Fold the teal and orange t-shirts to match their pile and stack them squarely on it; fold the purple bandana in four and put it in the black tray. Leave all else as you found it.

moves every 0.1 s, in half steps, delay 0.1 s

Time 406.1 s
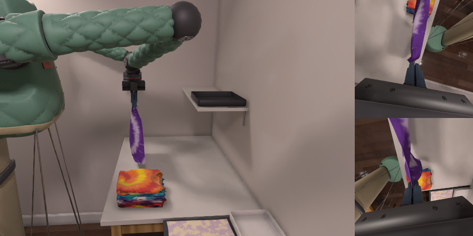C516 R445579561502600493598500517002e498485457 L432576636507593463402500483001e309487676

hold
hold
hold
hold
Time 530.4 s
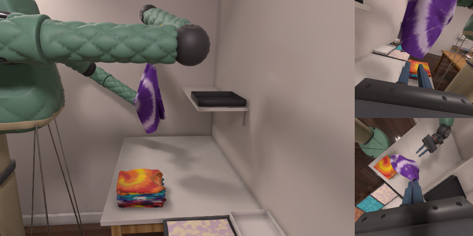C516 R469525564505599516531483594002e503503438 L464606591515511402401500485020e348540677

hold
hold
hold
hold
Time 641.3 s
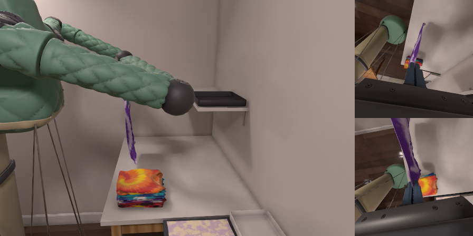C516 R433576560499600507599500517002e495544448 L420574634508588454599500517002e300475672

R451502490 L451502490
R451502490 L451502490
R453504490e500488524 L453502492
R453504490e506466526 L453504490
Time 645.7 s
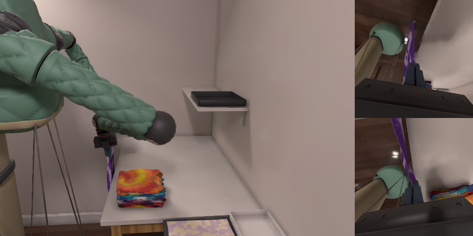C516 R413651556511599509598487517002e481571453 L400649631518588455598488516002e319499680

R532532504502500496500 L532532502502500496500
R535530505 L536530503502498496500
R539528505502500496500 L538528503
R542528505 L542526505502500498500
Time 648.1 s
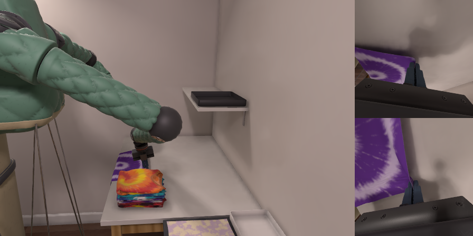C516 R462669564516598510597483516002e485565447 L449667639523587456597483516002e350527680

R546500504 L548498504
R549500506 L548498504e548524492
R551500506 L549500506
R551498506e503490518 L551498506
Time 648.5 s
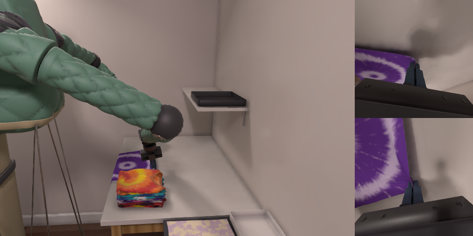C516 R473670566516598510597483516002e486564447 L460668641523587456597483516002e358531679

R549500506 L549500506
R549498508 L551498506
R549500506 L549498506
R549498506 L549498506
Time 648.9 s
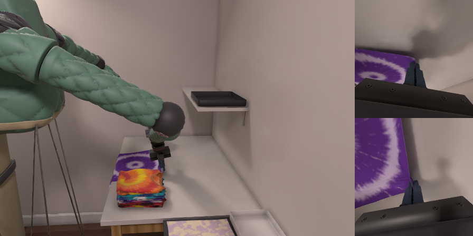C516 R484671568516598510597483516002e487561449 L471669643523587456597483516002e365535677

R549500506 L549500506
R549498506 L551498506
R549498506 L549498506e553526482
R549498506 L548498504
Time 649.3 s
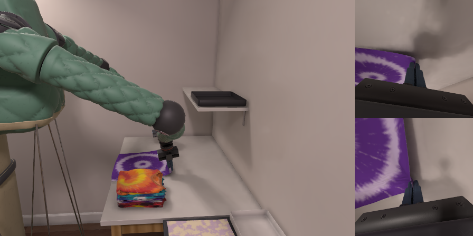C516 R495671570516598510597483516002e487560451 L482669645523587456597483516002e372539675

R551498506 L551496506
R550498504 L549498506
R548496504 L549496506
R547496506 L546496504
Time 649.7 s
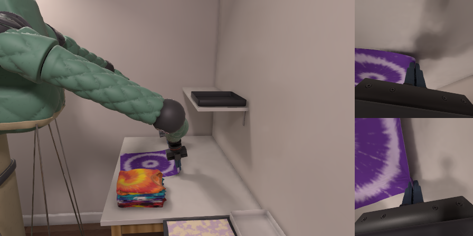C516 R506672572516598510597483516002e487560453 L494670647523587456597483516002e380543672

R540496505 L540496505e550522476
R534496503 L534496503
R526496502 L526494504
R518496501 L516496501
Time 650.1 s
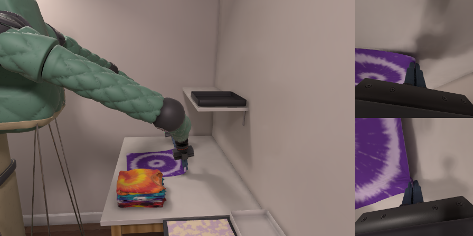C516 R514672573516598510597483516002e487559456 L502670648523587456597483516002e386544669

R508496499 L508494499
hold
hold
hold
hold
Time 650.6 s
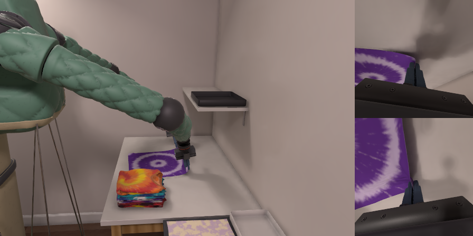C516 R516672573516598510597483516002e487559456 L503669648523587456597483516002e387545669

R498492498 L500492498
R498486498 L498486498
R498478498 L496478498
R496472496 L494472496
R492466497 L494466494
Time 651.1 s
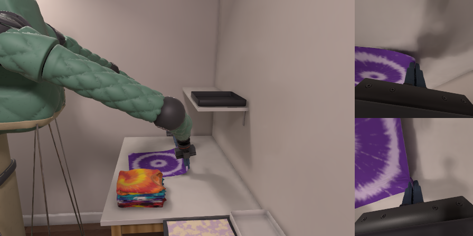C516 R516669573516598510597483516002e488557455 L503667649523587456597483516002e386543670

R490464495 L492462495
R486462495 L488460495
R484462495500500498500 L482462495
R480464496 L477464494e496486506
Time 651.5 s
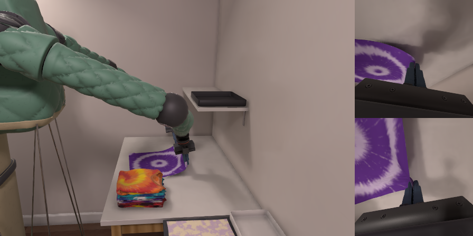C516 R513662573516598510597482516002e490553452 L501660648523587456597482516002e381538673

R477466494 L475464494
R475468492 L475466494
R473470492500500498500e504484506 L471470492
R469472492e503488508 L469472490
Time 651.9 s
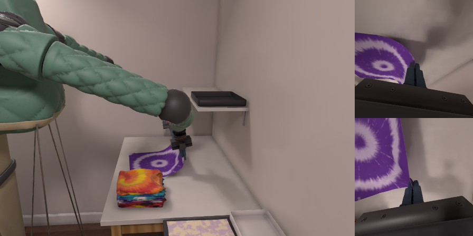C516 R509655572517598510597482516002e493549449 L495653647523587456597482516002e376533676

R467472493500500498500 L465472491
R465476493 L463476491
R465478491500500498500 L461478491
R463480489 L461480489
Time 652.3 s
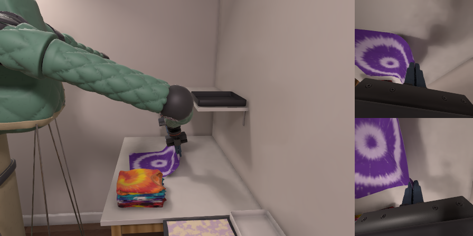C516 R502650571518598510597480516002e494547447 L488648645523587456597482516002e368528678

R461482489502500498500 L459482489
R457486489 L457486489
R457488489500500498500 L453488490
R457490491500500496500 L453490488
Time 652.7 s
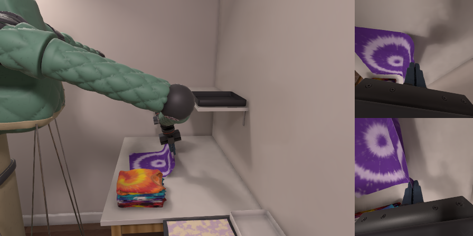C516 R493647569520597510596479516002e494547445 L479645643523587456597482516002e361525680

R453492490 L451492490
R453494488500500498500 L451494488
R457496489500500498500 L453496490
R473498492 L471498490
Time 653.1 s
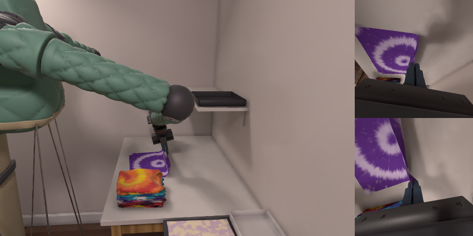C516 R484646567522597510596477516002e494547444 L469645641523587456597482516002e353522681

hold
hold
R500498498 L500496498
hold
